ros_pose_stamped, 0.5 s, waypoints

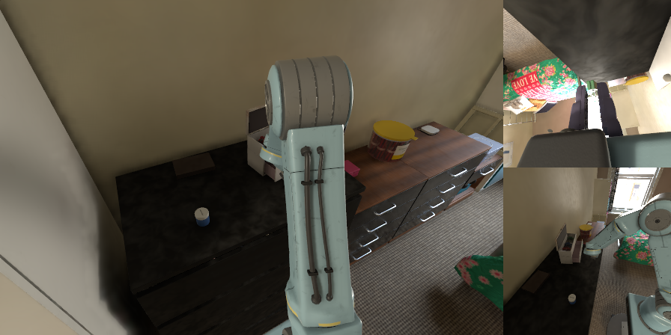R 452 -269 88, -2 -56 -83, 99 -10 5, 13. Camera 16 145 617, 69 -36 -63, -46 -89 0
pose: {position: {x: 0.4518, y: -0.2686, z: 0.0884}, orientation: {x: 0.714, y: 0.636, z: -0.203, w: 0.214}}
gripper: {position: 0.0127}

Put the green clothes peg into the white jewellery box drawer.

pose: {position: {x: 0.5486, y: -0.3252, z: 0.1612}, orientation: {x: 0.682, y: 0.719, z: -0.016, w: 0.135}}
gripper: {position: 0.0000}
